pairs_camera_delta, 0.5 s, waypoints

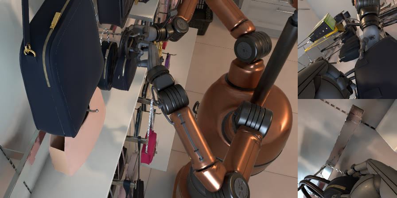R -55 -200 1159, -30 49 -82, -94 -28 18, 30, tips 13 14 104, 20 54 105, 4 58 105, -10 62 102. L -51 -151 1087, -86 -31 40, -38 92 -10, 0, tips 17 -37 67, 15 -39 104, 5 -36 63, -9 -34 55. Camera 2023, 3 -57 -82

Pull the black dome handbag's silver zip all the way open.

R: position x=+0 y=-3 z=+1 rotation rx=-0.3 ry=+0.1 rz=+0.1 grip=-15 thumb thumb_x=+4 thumb_y=+33 thumb_z=-11 index index_x=-3 index_y=-20 index_z=-9 middle middle_x=+0 middle_y=-11 middle_z=-4 ring ring_x=+0 ring_y=-4 ring_z=-1 | L: position x=-1 y=+2 z=-6 rotation rx=+1.2 ry=+0.0 rz=-0.7 thumb thumb_x=+0 thumb_y=+0 thumb_z=+0 index index_x=+1 index_y=+2 index_z=-2 middle middle_x=+0 middle_y=+0 middle_z=+0 ring ring_x=+1 ring_y=+1 ring_z=+0
